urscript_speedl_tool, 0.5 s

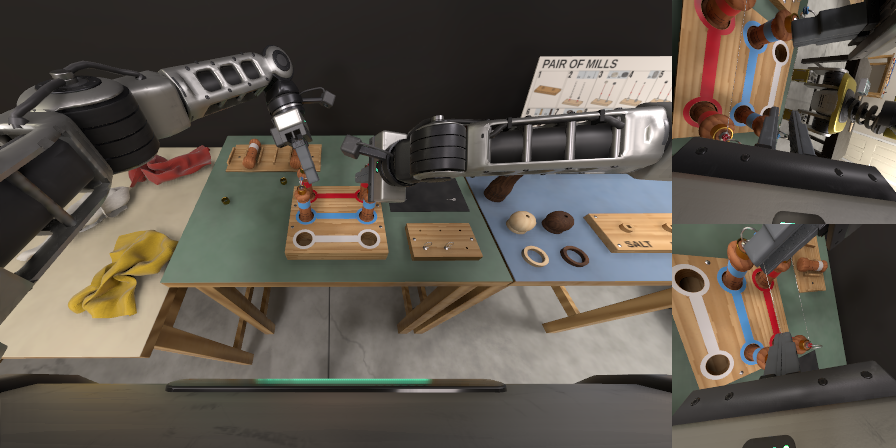R 55 330 352, -33 74 58, 2 -61 79, 0. L -49 328 352, 34 71 -61, 0 -65 -76, 16. Base. Head 0 55. Camera 489, 0 82 57, 100 0 0

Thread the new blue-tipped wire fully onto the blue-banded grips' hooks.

speedl(in_tool([-0.002, -0.001, 0.004, 0.24, 0.00, 0.09]), a=5) # right
rq_move(255) # right
speedl(in_tool([-0.002, 0.002, -0.023, 0.05, 0.03, -0.10]), a=5) # left
rq_move(204) # left
set_base([0.000, 0.000, 0.000])
set_head([0.00, 0.00])
